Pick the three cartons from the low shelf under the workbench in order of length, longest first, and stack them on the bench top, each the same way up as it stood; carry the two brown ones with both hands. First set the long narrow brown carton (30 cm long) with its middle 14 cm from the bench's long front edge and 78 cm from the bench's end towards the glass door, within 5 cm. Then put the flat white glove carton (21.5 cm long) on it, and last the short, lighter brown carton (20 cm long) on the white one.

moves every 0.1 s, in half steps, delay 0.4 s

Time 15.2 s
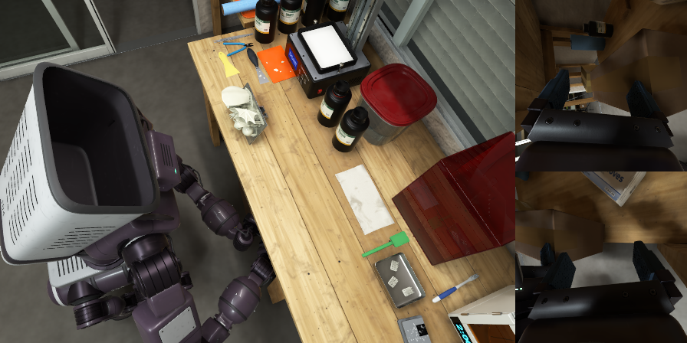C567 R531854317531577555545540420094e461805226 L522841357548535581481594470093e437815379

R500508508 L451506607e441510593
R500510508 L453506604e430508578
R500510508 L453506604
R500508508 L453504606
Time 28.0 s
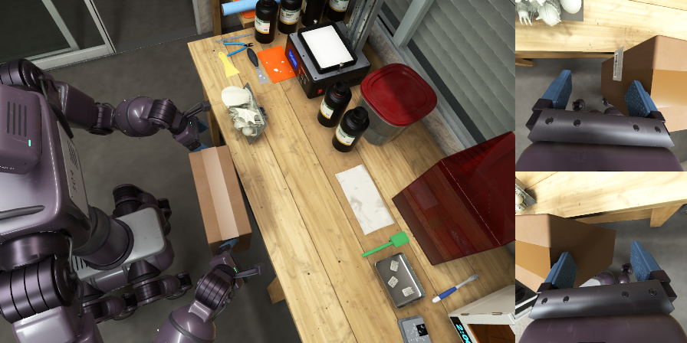C567 R496744289532577555546538420087e432725194 L466742385559580498517484403087e373756410

R567484563502498499500 L597478504
R574492571504498499500 L606488511494510494500
R575494573504498499500 L607490513494510494500
R575494575504498499500 L607490515493510496500
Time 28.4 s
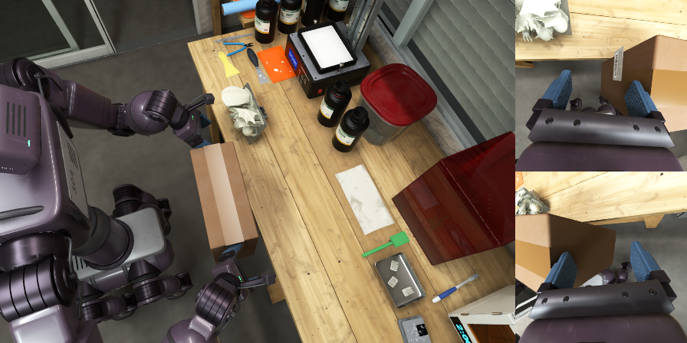C567 R500726283533576555545539420087e437714189 L472724378560580497516484403086e394751408

R577496575502498499500 L607492515493510496500
R577496575502498499500 L607492513493510496500
R577494575504498499500 L607490513494510495500
R575496575504498499500 L604490512494510495500
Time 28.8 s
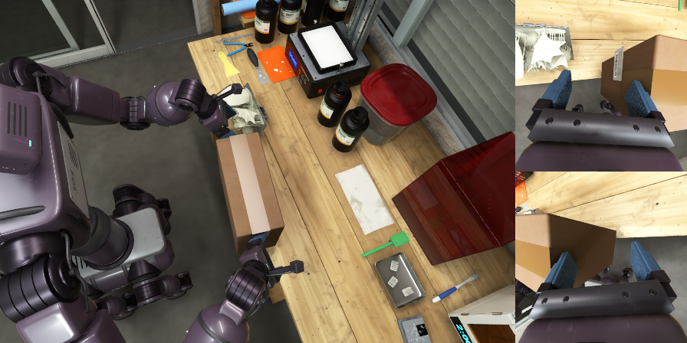C567 R517724290535576554543539418087e452716199 L492722386560580495513484402087e405745411

R565502570 L592496507
R550508562504496499500 L575504498493508496500
R523520549 L547516483
R503528539 L521524473
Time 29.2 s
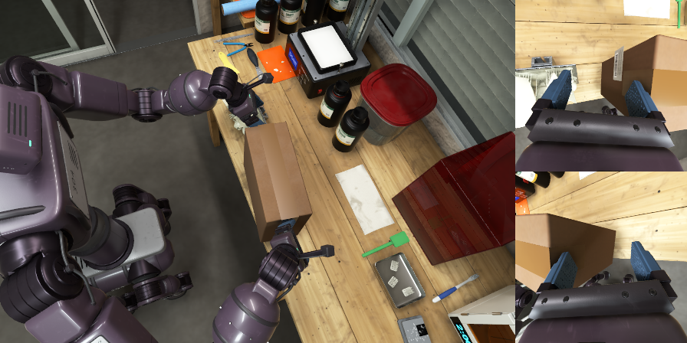C567 R536724299536577553541538417088e466717212 L513722396560580494511484402087e417736414

R489530533 L506524465
R488522531 L505516463
R488510531 L505506463
hold
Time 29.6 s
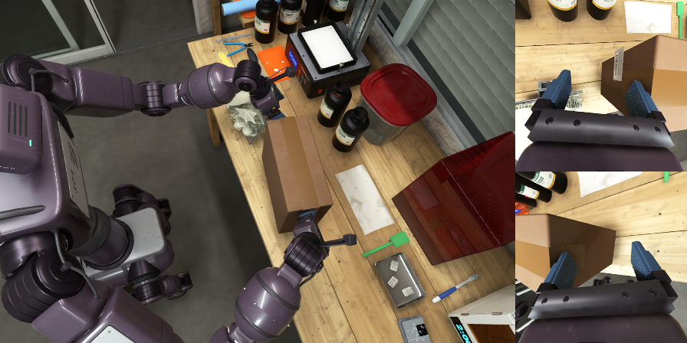C567 R549727306537576553539538417088e473717222 L527725403560580492509484402088e424730414

L508504464
R488506531
hold
L506502465498506499500
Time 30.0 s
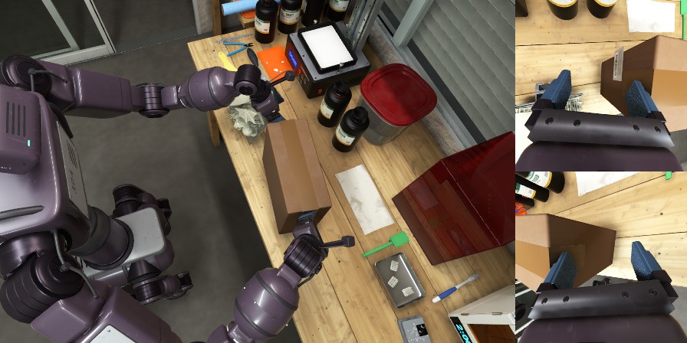C567 R549731306537576553540539417089e472719223 L527729403560579492509483402088e422731414

hold
hold
R492506515 L502502480
R493502498 L498500494
R492490475498496501500 L485486511
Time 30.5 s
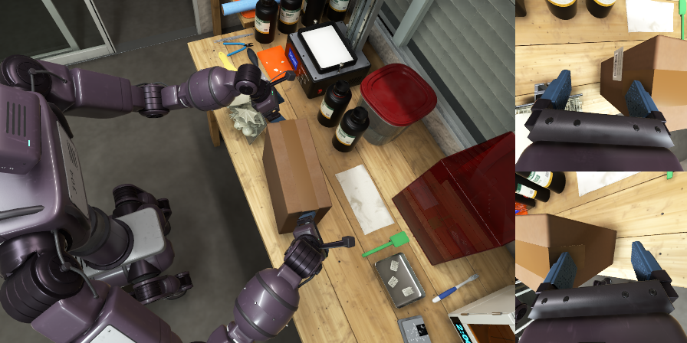C567 R549732306537575554540540417089e472719223 L527729403560579491508483402088e422731414

R487470452 L468468526
R478446436498498499500 L449444539
R462438438495498497500 L439438533502500499500
R443452471487494491500 L440450516510496499500
R425474506477490486500 L441474499516494499500
